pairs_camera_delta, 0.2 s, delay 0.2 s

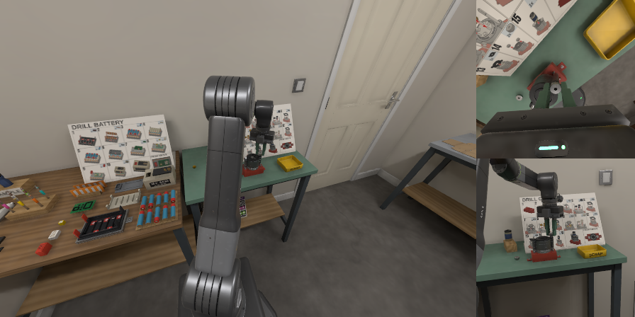R 114 -31 816, 0 80 60, 94 21 -28, 21. Base. Camera 1427, 0 -80 -59

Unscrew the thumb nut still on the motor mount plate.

position x=+0 y=+0 z=-1 rotation rx=-0.1 ry=-42.0 rz=-31.5 grip=-21 | base forward=+0 left=+0 turn_left=+0.0
